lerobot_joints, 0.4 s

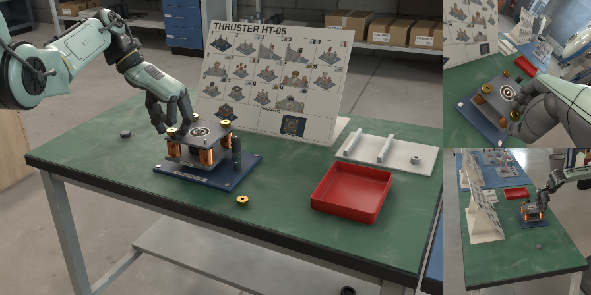R joints -33 22 72 -37 -99 95, 590 187 110, -1 0 -100, 41 -91 0, 29, tips 20 33 148, 31 80 150, 8 80 150, -14 48 75. Torso joints 824. Base. Camera 18 -589 565, 60 64 -47, 71 -71 -5
{"j1.pos": -33.3, "j2.pos": 21.9, "j3.pos": 71.7, "j4.pos": -36.7, "j5.pos": -98.6, "j6.pos": 95.0, "grip.pos": 25, "thumb_x.pos": 20.2, "thumb_y.pos": 32.5, "thumb_z.pos": 148.5, "index_x.pos": 30.9, "index_y.pos": 80.5, "index_z.pos": 149.9, "middle_x.pos": 7.7, "middle_y.pos": 79.9, "middle_z.pos": 149.8, "ring_x.pos": -13.6, "ring_y.pos": 48.2, "ring_z.pos": 74.7, "t1.pos": 824.2, "forward.pos": 0.0, "left.pos": 0.0, "turn_left.pos": 0.0}

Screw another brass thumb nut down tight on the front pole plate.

{"j1.pos": -30.1, "j2.pos": 10.1, "j3.pos": 88.6, "j4.pos": -31.5, "j5.pos": -79.0, "j6.pos": 59.3, "grip.pos": 25, "thumb_x.pos": 19.7, "thumb_y.pos": 31.8, "thumb_z.pos": 148.5, "index_x.pos": 30.2, "index_y.pos": 80.1, "index_z.pos": 149.9, "middle_x.pos": 7.7, "middle_y.pos": 79.9, "middle_z.pos": 149.7, "ring_x.pos": -13.5, "ring_y.pos": 48.0, "ring_z.pos": 79.8, "t1.pos": 824.2, "forward.pos": -0.1, "left.pos": 0.0, "turn_left.pos": 0.0}
